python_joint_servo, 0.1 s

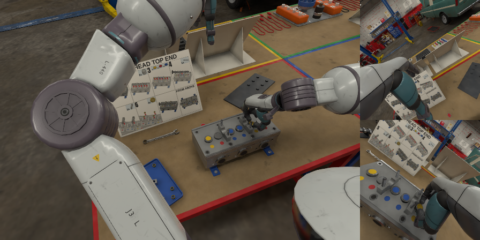R joints 138 59 -92 135 67 -79 72, 612 -147 112, 0 0 -100, 99 12 0, 7, tips 25 38 133, 27 75 135, 9 55 81. L joints 157 22 -87 79 86 -91 57, 804 -16 438, 0 0 -100, -100 0 0, 119, tips 22 14 152, 30 -130 154, 6 -130 154. Torso joints 324. Base. Camera 169 248 752, 66 -16 -73, -32 -94 -9
right.servo_j([2.405, 1.027, -1.609, 2.359, 1.164, -1.383, 1.261])
right.gripper.move(0.007)
right.move_thumb(0.025, 0.038, 0.133)
right.move_index(0.027, 0.075, 0.135)
right.move_middle(0.009, 0.055, 0.081)
left.servo_j([2.732, 0.383, -1.514, 1.385, 1.493, -1.584, 1.000])
left.gripper.move(0.119)
left.move_thumb(0.022, 0.014, 0.152)
left.move_index(0.030, -0.130, 0.154)
left.move_middle(0.006, -0.130, 0.154)
torso.move(0.324)
base.move(0.000, 0.000, 0.000)

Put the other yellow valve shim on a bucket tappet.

right.servo_j([2.405, 1.026, -1.609, 2.359, 1.165, -1.384, 1.260])
right.gripper.move(0.000)
right.move_thumb(0.025, 0.041, 0.132)
right.move_index(0.027, 0.073, 0.135)
